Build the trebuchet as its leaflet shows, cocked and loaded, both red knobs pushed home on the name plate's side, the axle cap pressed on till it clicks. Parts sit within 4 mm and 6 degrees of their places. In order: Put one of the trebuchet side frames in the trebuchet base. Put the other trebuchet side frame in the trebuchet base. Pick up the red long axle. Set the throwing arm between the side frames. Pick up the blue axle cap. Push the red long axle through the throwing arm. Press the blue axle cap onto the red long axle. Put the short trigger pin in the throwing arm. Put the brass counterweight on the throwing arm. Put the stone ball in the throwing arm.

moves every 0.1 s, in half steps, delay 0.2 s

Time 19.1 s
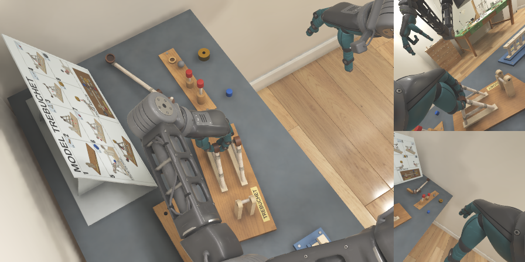C562 R561701405501600500446501584096t515488623i524605624m506606625r490540566e643712390 L499737367509600503406509467006t516464624i524443626m507443626r490456555e510694282

R486532490500458500500t500512500i500490500m500488500e542488554 L502496500500500500500t500504500i500496500m500495500
R482538488500448500500t500513500i500488500m500488500e548484560 L500482500t499508499i500490499m500490499r500501502
R480542488498444502500t500512500i500488500m500488500e548478560 L500466500t499508500i500492500m500492500r500501505
R480542488498444502500t500511500i500489500m500488500e544472560 L498448500t499505500i500495500m500496500r500501506
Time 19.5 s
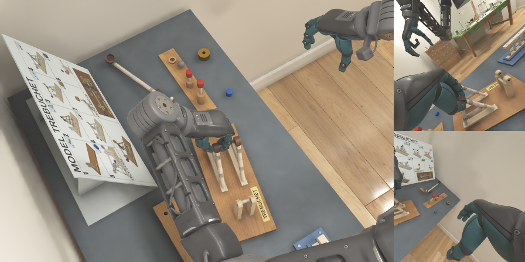C562 R559706403501600500429501571072t515502624i524588625m506592625r490540566e649710399 L499736367509600503406509467010t516466625i524441626m507440626r490456555e510694282

R480542486498444500500t500511500i500495500m500488500e534476544 L500442500t500501500r500501505
R480542486498442500500t500509500i500495500m500495500e524488524 L500450500r500501505
R480544486498442502500t500502500i500497500m500496500 L500466500r500502504
R480544486500442502500t500502500 L500484500500500500500
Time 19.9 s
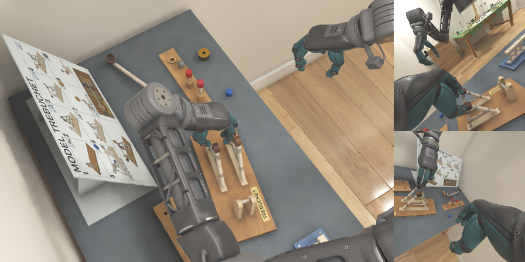C562 R555715400501600500407501537043t515517624i524574626m506576625r490540566e658705410 L500727367509600503406509467025t515473624i524433625m507433626r490458561e508692281

R480544488500442502500t500504499i500497499m500496499 L500494500r500501502
R478542488500444500500t500502500i500499500m500499500
R480542488498446500500
R482536488498454502500i500501500
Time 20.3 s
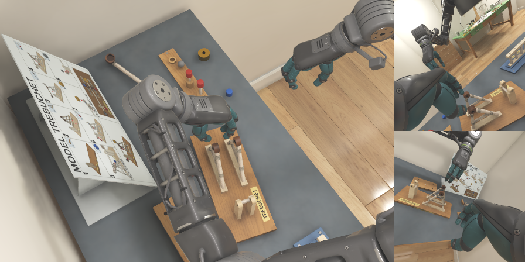C562 R551724397501600500400501494035t515522624i524571625m506572625r490540566e659704412 L499722367509600503406509467024t515473624i524433625m507433626r490460565e508690282

R488528490500462502500
R492520492500472500500
R494512496500484500500
R496506498500492500500
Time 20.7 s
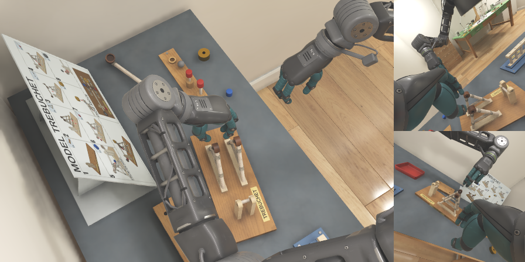C562 R547732395501600500408500461034t515522624i524571625m506571625r490540566e656702413 L499722367509600503406509467024t515473624i524433625m507433626r490460566e508690282

R500502500500498500500
hold
hold
hold
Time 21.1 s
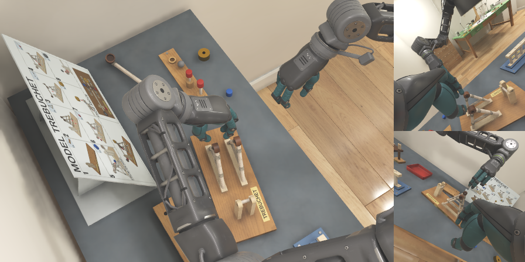C562 R547733394501600499412500453034t515522624i524571625m506571625r490540566e654701412 L499722366509600503406509467024t515473624i524433625m507433626r490460566e508690282

B503500502
B512500508
B524500517
B537499527
B547498534
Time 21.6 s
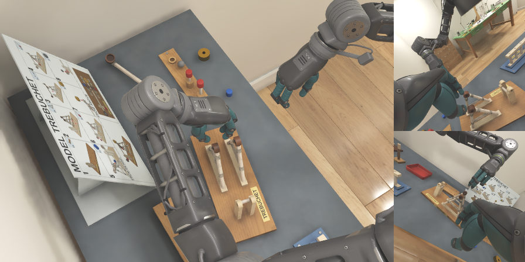C562 R546734395501600499412500453034t515522624i524571625m506571625r490540566e653701414 L498722366509600503406509466024t515473624i524433625m507433626r490460566e507690282

B556496540
B561494544
R498498502 B564493546
B563491546
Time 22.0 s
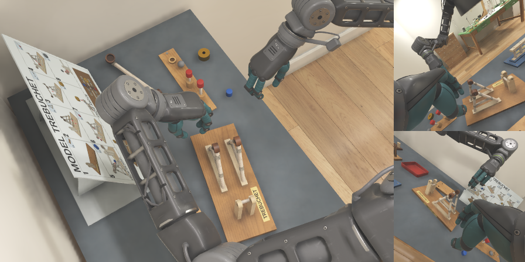C562 R528733402501600500417500445034t515522624i524571625m506571625r490540566e634701432 L484722370508600504410509457024t515473624i524433625m507433626r490460566e501690286

B560488544
B554487540
B546488534
B535490527
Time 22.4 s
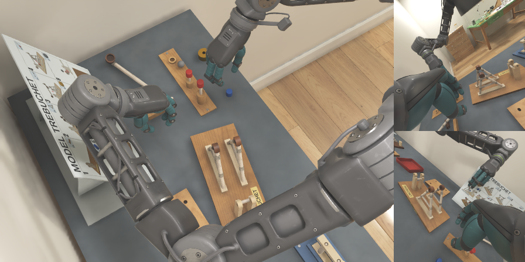C562 R505733412501600500425500434034t515522624i524571625m506571625r490540566e606701455 L466722374508600505417509445024t515473624i524433625m507433626r490460566e495690293

B523493519
B511496509
hold
hold
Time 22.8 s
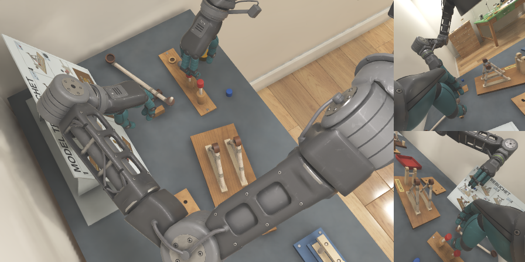C562 R492733418501600500431500428034t515522624i524571625m506571625r490540566e589701469 L457722377507600506422509439024t515473624i524433625m507433626r490460566e492690298

hold
hold
hold
hold
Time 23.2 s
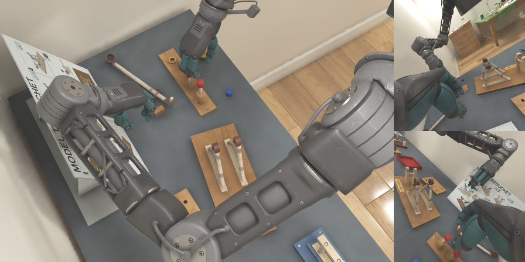C562 R492733418501600500431500428034t515522624i524571625m506571625r490540566e588701470 L457722376507600505422509438024t515473624i524433625m507433626r490460566e492690298

hold
R498514500t500501500m500499500
R498528498t501508499i500497500m500496499r500500499
R498536496t500503500m500497500r500500501
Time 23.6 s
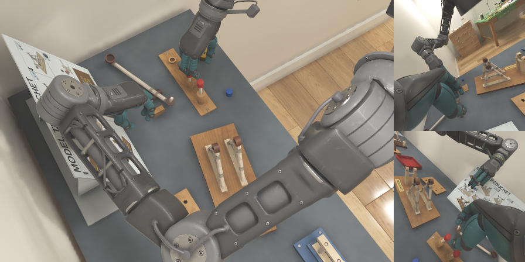C562 R492733418501600500431500428034t515522624i524571625m506571625r490540566e588701470 L457722376507600506422509438024t515473624i524433625m507433626r490460566e492690298

R498538498500500498500t500509498i500497500m500496499r500500499
R498540498t499499500m500499500r500500501
R498538498t500506499i500498500m500497499r500500499
R500532498t500496501i500500501m500501501r500500501
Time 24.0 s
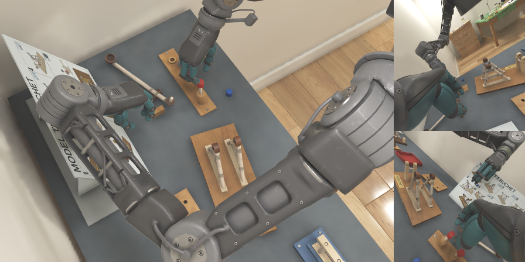C562 R492741418502600500431501428024t515529624i524568625m506567625r490540566e589703468 L457722376507600506422509438024t515473624i524433625m507433626r490460566e492690299

R500526500
R500520502i500501500
R500514502
R500508500
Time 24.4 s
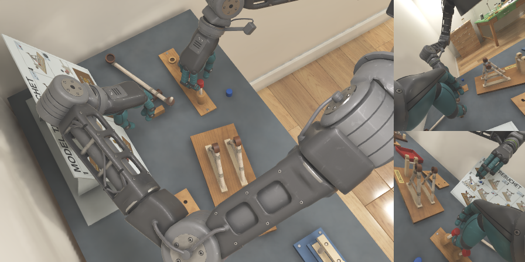C562 R492748417502600500431501428026t515527624i524568626m506568625r490540566e590705466 L457722376507600506422509438024t515473624i524433625m507433626r490460566e492690299

hold
hold
hold
Rt500505500i500495500m500494500 L500482504500494500500t500501500i500499500m500499500
L500460508498486500500
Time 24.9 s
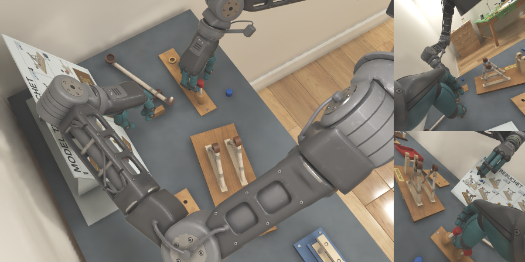C562 R492749417502600500431501428027t515526624i524568625m506568626r490540566e590705466 L457722376507600506422509438024t515473624i524433625m507433626r490460566e492690299

Rt500505500m500494500 L498434512498478500500
Rt500504500i500495500m500494500 L496416514498472500500
Rt500504500i500495500m500494500 L496404518498466500500
Rt500504500i500495500m500494499 L498398520498464500500
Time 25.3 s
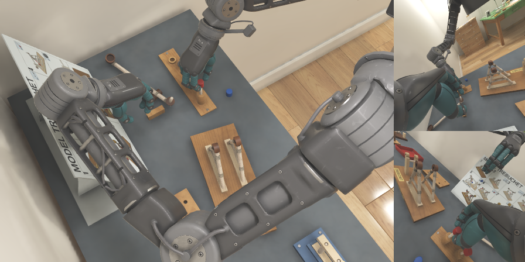C562 R492749417502600500431501428018t515530624i524564625m506562626r490540566e590705466 L457714378507600505428509431026t515474624i524432626m507433626r490460566e491689298

Rt500501500i500499500m500499499 L498394520498464500500
Rt500505498i499498499m500498498r500500499 L498396522498462500500
Rt501510497i499497499m500496498r500500497 L496410528498454500500
Rt501512496i499495498m500494498 L496430532496446500500
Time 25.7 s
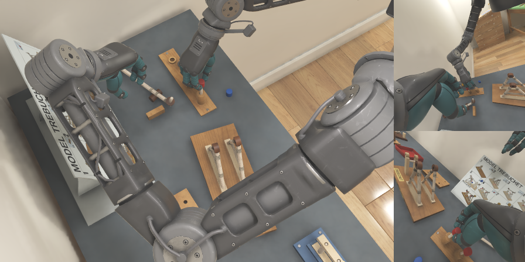C562 R492749417502600500431501428012t515532625i524560626m506558626r490540566e590705466 L456693382505600505448507415026t515474624i524432626m507433626r490460566e488683297

R500500500r500500497 L496456532496442500500
R500498500i499494498r500500497 L496476534496442500500
R500484500 L496492534496440502500
R500470500r500500497 L496500534498440502500
